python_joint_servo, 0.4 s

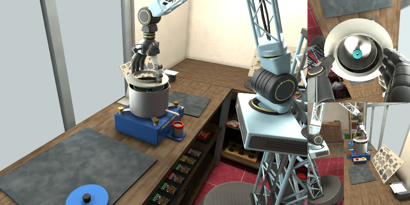R joints -27 18 -44 111 16 54 11, 626 -96 323, 3 -1 -100, 82 -57 3, 141, tips 0 -84 176, 30 77 178, 0 81 178, -30 76 178. Torso joints 478. Base. Camera 376 1023 755, 17 -87 -46, -98 -20 1
arm.servo_j([-0.478, 0.322, -0.766, 1.942, 0.273, 0.945, 0.195])
arm.gripper.move(0.141)
arm.move_thumb(0.000, -0.084, 0.176)
arm.move_index(0.030, 0.077, 0.178)
arm.move_middle(0.000, 0.081, 0.178)
arm.move_ring(-0.030, 0.076, 0.178)
torso.move(0.478)
base.move(0.000, 0.000, 0.000)

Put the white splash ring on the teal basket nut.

arm.servo_j([-0.474, 0.316, -0.771, 1.956, 0.263, 0.940, 0.190])
arm.gripper.move(0.127)
arm.move_thumb(0.000, -0.067, 0.180)
arm.move_index(0.030, 0.067, 0.180)
arm.move_middle(0.000, 0.071, 0.181)
arm.move_ring(-0.030, 0.068, 0.180)
